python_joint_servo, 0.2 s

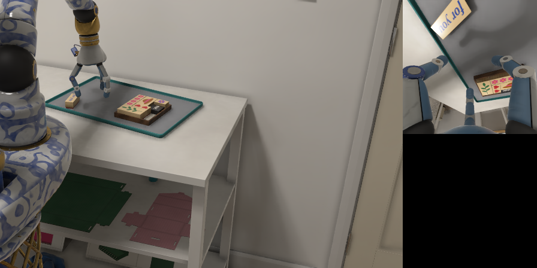R joints -18 42 -19 97 7 47 59, 533 -3 855, -7 -14 -99, 49 -87 9, 91, tips 0 -54 147, 46 27 147, -46 27 147. Torso joints 526. Base. Camera -1056 -677 1562, 88 18 -44, 23 -97 7
arm.servo_j([-0.315, 0.737, -0.340, 1.695, 0.122, 0.820, 1.029])
arm.gripper.move(0.091)
arm.move_thumb(0.000, -0.054, 0.147)
arm.move_index(0.046, 0.027, 0.147)
arm.move_middle(-0.046, 0.027, 0.147)
torso.move(0.526)
base.move(0.000, 0.000, 0.000)

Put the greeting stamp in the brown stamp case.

arm.servo_j([-0.357, 0.742, -0.298, 1.690, 0.037, 0.781, 0.899])
arm.gripper.move(0.092)
arm.move_index(0.047, 0.027, 0.147)
arm.move_middle(-0.047, 0.027, 0.147)
base.move(0.000, 0.000, 0.001)
